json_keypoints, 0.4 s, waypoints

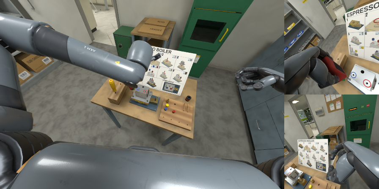R 426 -368 1126, 11 76 -64, 99 -14 0, 7, tips 17 29 108, 25 63 109, 6 44 74, -13 41 67. L 463 100 1061, 0 0 -100, -69 -72 1, 35, tips 17 -19 123, 26 -70 124, 6 -70 124, -14 -43 57. Base. Head 5 56. Camera 119 6 1433, 56 5 -83, 9 -100 0
{"right": {"points": [413.4, -459.6, 1202.9, 412.9, -366.4, 1126.1, 439.9, -370.3, 1126.0], "thumb": [17.4, 29.4, 108.0], "index": [25.4, 62.9, 109.3], "middle": [5.6, 43.6, 74.3], "ring": [-13.1, 40.5, 66.7]}, "left": {"points": [463.7, 100.5, 1181.0, 444.1, 80.2, 1061.1, 482.3, 119.8, 1060.8], "thumb": [17.1, -18.8, 123.4], "index": [25.7, -70.4, 124.5], "middle": [5.6, -70.3, 124.2], "ring": [-13.6, -42.9, 56.7]}, "base": [0.0, 0.0, 0.000], "head": [0.093, 0.977]}

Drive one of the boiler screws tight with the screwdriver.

{"right": {"points": [415.0, -459.3, 1202.6, 414.5, -366.1, 1125.8, 441.3, -370.0, 1125.6], "thumb": [17.2, 29.1, 107.9], "index": [25.5, 62.9, 109.3], "middle": [5.6, 43.6, 74.0], "ring": [-13.2, 40.6, 66.9]}, "left": {"points": [464.9, 100.7, 1172.9, 448.9, 86.3, 1053.1, 477.2, 114.8, 1052.7], "thumb": [22.6, -65.8, 103.6], "index": [23.7, -44.4, 115.4], "middle": [5.6, -46.7, 114.0], "ring": [-13.5, -43.0, 56.8]}}
